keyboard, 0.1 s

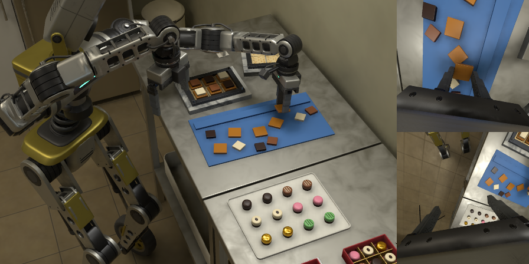R -116 1014 1197, 0 100 0, 59 0 81, 110. L 215 1270 1448, -6 99 -16, -26 14 96, 40. Base. Camera 1329, -3 69 72, 100 4 0

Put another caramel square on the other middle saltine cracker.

L> a4 r5 w20 e1 x4
